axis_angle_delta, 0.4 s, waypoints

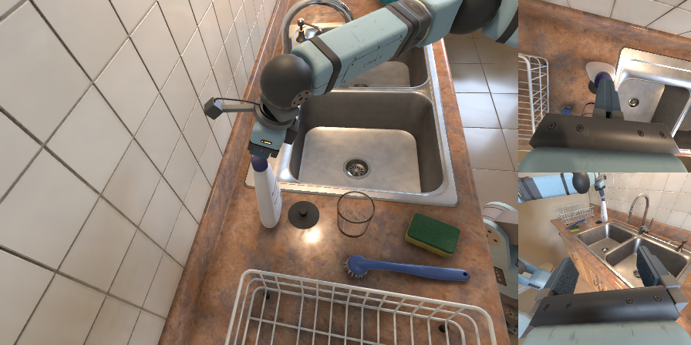R 634 -114 1216, -11 99 -7, 98 12 14, 94. L 505 856 1171, 26 27 -93, 72 -70 0, 0. Camera 152 1001 1614, 56 -20 -80, -54 -83 -16

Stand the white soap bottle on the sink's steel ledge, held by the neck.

left position: 0.0 0.0 0.0; gripper: 3.5
